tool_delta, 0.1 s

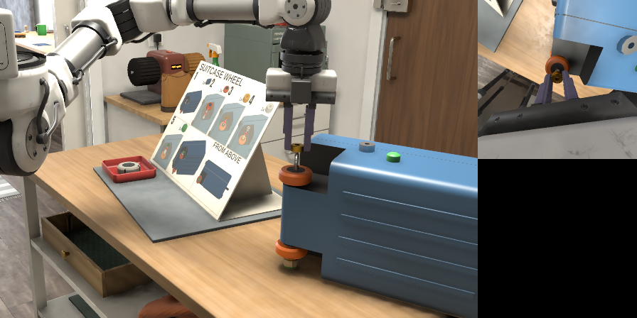R 105 282 924, 0 100 0, 100 0 -9, 21. Camera 519, 1 32 95, 100 -2 0

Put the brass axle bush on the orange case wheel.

R499501504500500500480
